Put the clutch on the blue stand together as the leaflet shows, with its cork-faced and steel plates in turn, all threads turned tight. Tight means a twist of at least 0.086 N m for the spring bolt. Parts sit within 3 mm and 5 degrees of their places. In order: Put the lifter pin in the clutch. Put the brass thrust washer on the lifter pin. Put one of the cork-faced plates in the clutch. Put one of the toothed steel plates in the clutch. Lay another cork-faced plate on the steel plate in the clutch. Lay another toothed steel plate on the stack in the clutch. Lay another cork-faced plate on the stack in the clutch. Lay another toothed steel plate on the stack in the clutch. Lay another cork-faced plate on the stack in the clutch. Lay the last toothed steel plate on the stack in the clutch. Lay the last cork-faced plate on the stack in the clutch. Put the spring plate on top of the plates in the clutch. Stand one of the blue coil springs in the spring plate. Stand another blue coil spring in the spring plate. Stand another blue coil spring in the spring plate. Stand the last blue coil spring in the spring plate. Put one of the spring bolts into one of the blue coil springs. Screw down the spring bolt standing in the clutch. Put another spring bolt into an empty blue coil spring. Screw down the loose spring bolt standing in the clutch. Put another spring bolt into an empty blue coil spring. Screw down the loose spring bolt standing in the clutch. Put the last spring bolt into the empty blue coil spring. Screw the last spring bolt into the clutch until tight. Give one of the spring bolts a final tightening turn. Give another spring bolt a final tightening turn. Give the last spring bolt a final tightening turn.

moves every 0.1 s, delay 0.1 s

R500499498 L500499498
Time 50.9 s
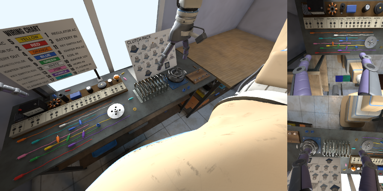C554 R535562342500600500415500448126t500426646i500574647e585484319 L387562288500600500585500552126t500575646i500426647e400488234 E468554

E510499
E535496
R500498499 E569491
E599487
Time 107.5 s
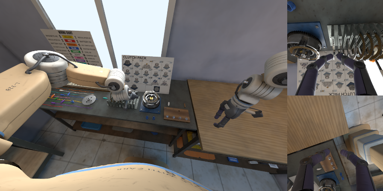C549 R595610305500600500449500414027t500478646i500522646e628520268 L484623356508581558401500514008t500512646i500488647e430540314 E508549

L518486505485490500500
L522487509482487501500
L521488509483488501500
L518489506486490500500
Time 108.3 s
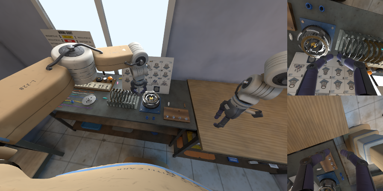C549 R595610305500600500449500414027t500478646i500522646e627520268 L495616359497596528400500491008t500512646i500488647e455535311 E508549

L498499499
hold
Lt500501500
Lt500509503i500491503
Lt500527506i500471506
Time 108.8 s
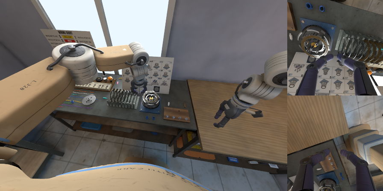C549 R595610305500600500449500414027t500478646i500522646e627520268 L495616359497596528400499491011t500515647i500486647e455535311 E508549

Lt500547504i500451503
Lt500548498i500448497
Lt500536494i500463494
Lt500518494
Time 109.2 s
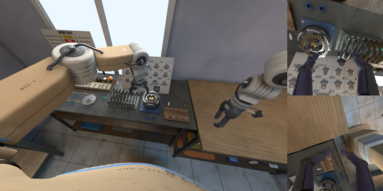C549 R595610305500600500449500414027t500478646i500522646e627520268 L495616359497596528400499491118t500567649i500433649e455535311 E508549

hold
hold
hold
L501499500t500495500i500506499
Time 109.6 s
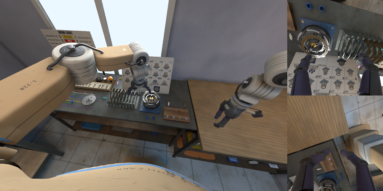C549 R595610305500600500449500414027t500478646i500522646e627520268 L495616359497596528400499491126t500574646i500426647e455535311 E508549

L503499502t500487500i500512499
L503500502t500487500
L503500502t500490500i500511500
L503500503t500493500i500512500
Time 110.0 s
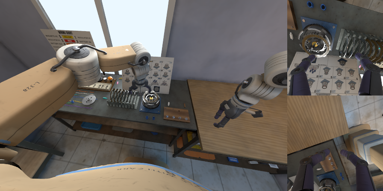C549 R595610305500600500449500414027t500478646i500522646e627520268 L497617361497596527400499491105t500561646i500439646e459536310 E508549

L504499503t500495500i500512500
L503499502t500495500i500512500
L503500502t500494500i500512496
L503500501t500493500i500512492
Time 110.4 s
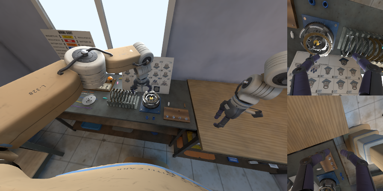C549 R595610305500600500449500414027t500478646i500522646e627520268 L500617363497596527400499491083t500554646i500454646e465537307 E508549

L502499501t500492500i500513486
L501499501t500492498i500512488
L500499500t500492495i500511492
Lt500492491i500510496
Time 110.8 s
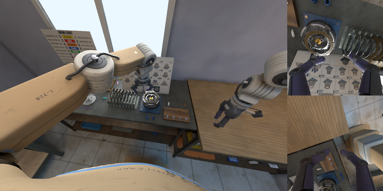C549 R595610305500600500449500414027t500478646i500522646e627520268 L501617365497596527400499491056t500543644i500470632e471538304 E508549

L498498497t500490489i500506499
Lt500489489i500506500
Lt500491493i500503500
Lt500493496
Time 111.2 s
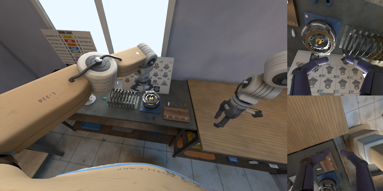C549 R595610305500600500449500414027t500478646i500522646e627520268 L501617365497596528400499491036t500530631i500478631e471539304 E508549

Lt500494499
Lt500495500
Lt500496499i500501499
L496499496t500495498i500506497 B500500499
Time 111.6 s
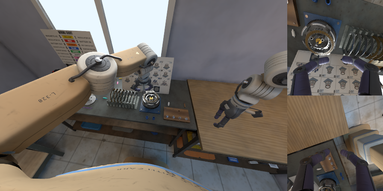C549 R595610305500600500449500414027t500478646i500522646e627520268 L501617365497596528400499491030t500524630i500478631e471538304 E508549

L495499496t500500499i500503499 B500500498
L493498497500499499500t500497499i500507498 B500500496
L490498497500498499500t500501501i500497501 B500500493
L488499497500498500500t500500501i500496502 B500500491
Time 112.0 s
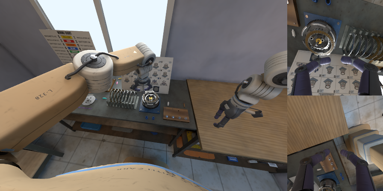C549 R595610305500600500449500414027t500478646i500522646e627520268 L500617365497596528401500490021t500521629i500483629e467538306 E508549

L487499496500498500500 B500500489
L485499496500498500500 B500500488
L483498497500497500500 B500500486
L482498497500496500500e486495506 B500500483
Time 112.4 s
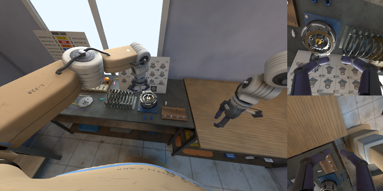C549 R595610305500600500449500414027t500478646i500522646e627520268 L494617364496596528401500486027t500522630i500479631e459537310 E508549

L481498496500496500500e484496506 B500500482
L479499496500496500500 B500500480
L478500496499496500500 B500499479
L477499495499496500500 B500500478
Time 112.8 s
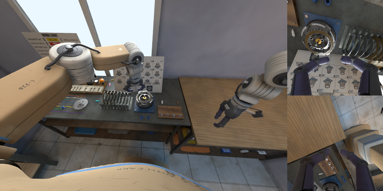C549 R595610305500600500449500414027t500478646i500522646e628520268 L486617363494596527402500480027t500522630i500478631e451535312 E508549

L478498495500496500500 B500500478
L476498495500495500500 B500500476
L476499495500495500500 B500500476
L477499494500495500500 B500500476
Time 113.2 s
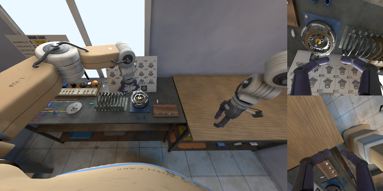C549 R595610305500600500449500414027t500478646i500522646e627520269 L478617362492596527403500474027t500522630i500478631e442535313 E508549

L476499494500495500500 B500500476
L477499493500495500500 B500500476
L477499493500495500500 B500500476
L478499493499496500500 B500500477
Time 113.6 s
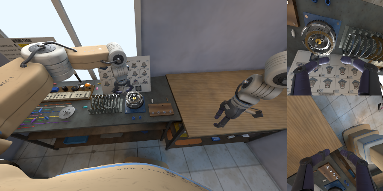C549 R595610305500600500449500414027t500478646i500522646e628520268 L468617360490596527406500466027t500522630i500478631e432536314 E508549

L478499493499496500500 B500500478
L480498493500496500500 B500500479
L481498493500496500500 B500500480
L482499493500496500500 B500500481
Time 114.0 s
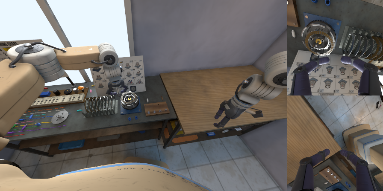C549 R595610305500600500449500414027t500478646i500522646e628520268 L459617357489596526408500461027t500522630i500478631e424536314 E508549

L484499494500496500500 B500500483
L486499494500497500500e490497498 B500500485
L488499494500498500500 B500500487
L489498495500498500500 B500500489
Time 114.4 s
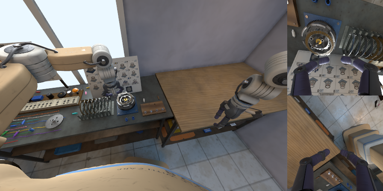C549 R595610305500600500449500414027t500478646i500522646e628520268 L453618355488596526410500457027t500522630i500478631e418535313 E508549

L491499496499498500500 B500500491
L493499496 B500500493
L496499497500499500500 B500500495
L498499498
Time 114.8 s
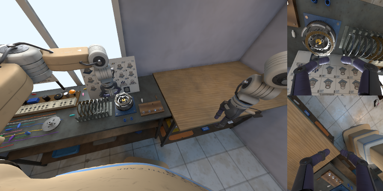C549 R595610305500600500449500414027t500478646i500522646e628520268 L451618354487596525411500455027t500522630i500478631e416535312 E508549

hold
hold
L499504500496500498500e504498501
L500510502491500495500e506499501
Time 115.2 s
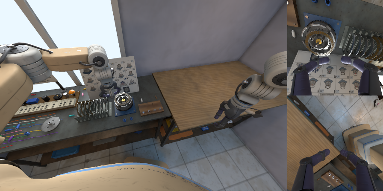C549 R595610305500600500449500414027t500478646i500522646e628520268 L450619354488597522411499455027t500522630i500478631e416535313 E508549

L500514504488500493500e511501504
L499516504486500493500e518504504
L500513504488500493500e520506505
L500509502492500495500e518504504
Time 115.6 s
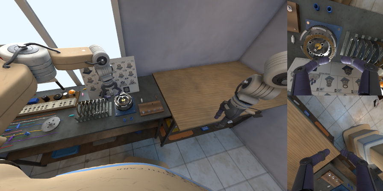C549 R595610305500600500449500414027t500478646i500522646e628520268 L451625356497600504411499455027t500522630i500478631e422536313 E508549

L499504500496500497500e511504502
L499500499e506502502
hold
hold
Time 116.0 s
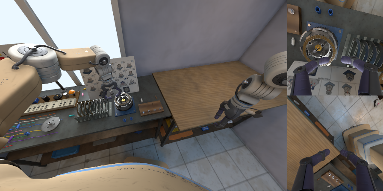C549 R595610305500600500449500414027t500478646i500522646e628520268 L451627356500600500411500455027t500522630i500478631e424536314 E508549

L502488499
L506480501
L515483505e524489502
L524489510
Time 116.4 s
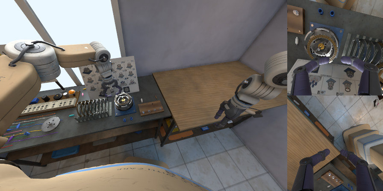C549 R595610305500600500449500414027t500478646i500522646e628520268 L455622358500600500411500455027t500522630i500478631e428533314 E508549

L525494511
L522496509
L512497504
L503498500
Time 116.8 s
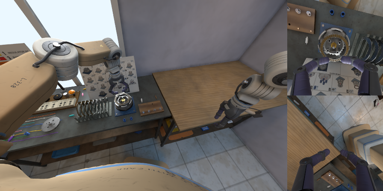C549 R595610305500600500449500414027t500478646i500522646e627520268 L463620362500600500411500455027t500522630i500478631e443534314 E508549

hold
L498499497
hold
hold
L498499496
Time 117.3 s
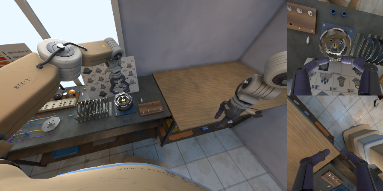C549 R595610305500600500449500414027t500478646i500522646e628520268 L464620363500600500411500455027t500522630i500478631e443534314 E508549

L498499495
hold
hold
hold
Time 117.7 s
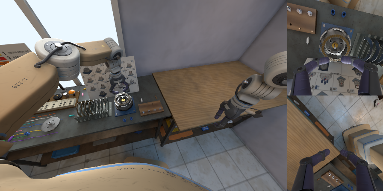C549 R595610305500600500449500414027t500478646i500522646e628520268 L464620362500600500411500455027t500522630i500478631e442534314 E508549

Lt500502502i500499501
Lt500511510i500489509
Lt500527516i500470516
Lt500544514i500455514
Lt500537507i500460507
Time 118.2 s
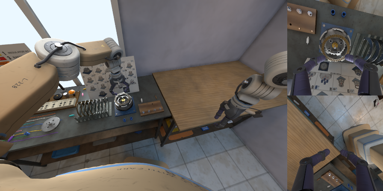C549 R595610305500600500449500414027t500478646i500522646e628520268 L464620362500600500411500455081t500549646i500451647e442534314 E508549

Lt500525500i500475500
Lt500511498
Li500497499
hold
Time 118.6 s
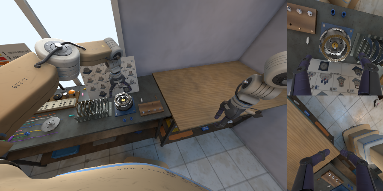C549 R595610305500600500449500414027t500478646i500522646e628520268 L464620362500600500411500455126t500574646i500427647e442534314 E508549

L498503497
L498511497500499500500
L498519497
L499522498
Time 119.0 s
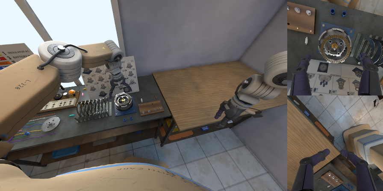C549 R595610305500600500449500414027t500478646i500522646e628520268 L463625362500600500411500454126t500575646i500426646e444537314 E508549

L499521498
L499515498
L498511497
L498509497
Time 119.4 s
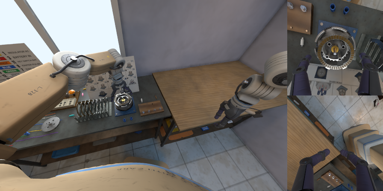C549 R595610305500600500449500414027t500478646i500522646e628520268 L463632362500600500411500454126t500575646i500426646e447543313 E508549

L499507497
hold
hold
Lt500495500i500505500
